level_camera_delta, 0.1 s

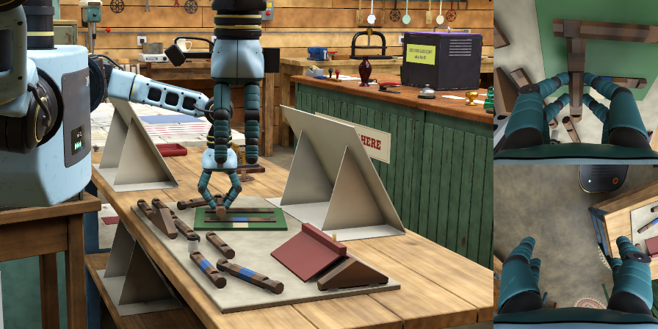R -11 167 953, 0 100 0, 0 0 100, 112, tips 19 -66 131, 19 66 131, -19 66 131, -19 -66 131. L -61 448 1741, 0 100 -1, 100 0 8, 15, tips 19 16 130, 19 -15 130, -19 -15 130, -19 16 130. Base. Camera 516, 0 20 98, 100 -1 0

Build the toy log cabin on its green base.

R500500500 L489507534501505500485t500476488i500536477m500536477r500465478 B500500500
